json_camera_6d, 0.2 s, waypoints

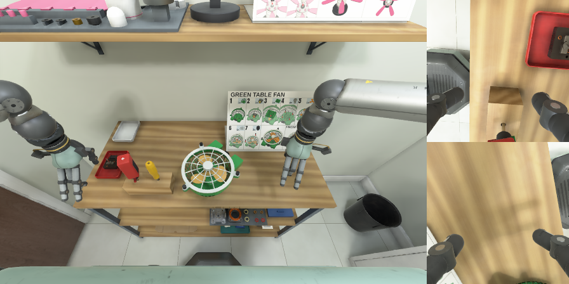R 289 82 644, 0 64 77, -25 75 -62, 70, tips 0 -44 145, 23 101 130, 0 43 147, -23 101 131. L -443 106 588, 0 64 77, -1 -77 64, 69, tips 0 44 145, 23 -101 130, 0 -43 147, -23 -103 129. Base. Head 0 50. Camera 697, 0 -64 -77
{"right": {"position": [0.289, 0.082, 0.644], "rotation": [0.969, 0.191, -0.155, -0.246, 0.745, -0.620], "gripper": 0.070, "thumb": [0.000, -0.044, 0.145], "index": [0.023, 0.101, 0.130], "middle": [0.000, 0.043, 0.147], "ring": [-0.023, 0.101, 0.131]}, "left": {"position": [-0.443, 0.106, 0.588], "rotation": [-1.000, 0.005, -0.008, -0.009, -0.766, 0.643], "gripper": 0.069, "thumb": [0.000, 0.044, 0.145], "index": [0.023, -0.101, 0.130], "middle": [0.000, -0.043, 0.147], "ring": [-0.023, -0.103, 0.129]}, "base": [0.000, 0.000, 0.000], "head": [0.001, 0.874]}

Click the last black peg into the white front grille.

{"done": true}
